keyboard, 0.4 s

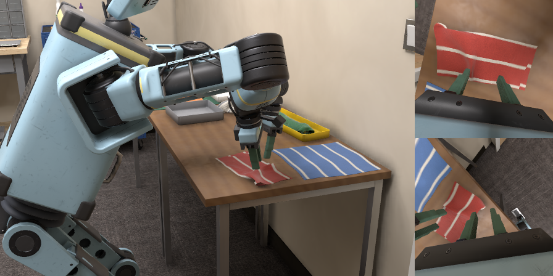R 130 514 1239, 18 97 16, -23 20 -95, 29. L 161 547 1401, -17 98 -8, -44 0 90, 61. Base. Camera 1381, 0 34 94, 100 1 0

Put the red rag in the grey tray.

R> d19 r5 s16 i2 e10 j4 z3 L> a7 f1 s4 i1 l3
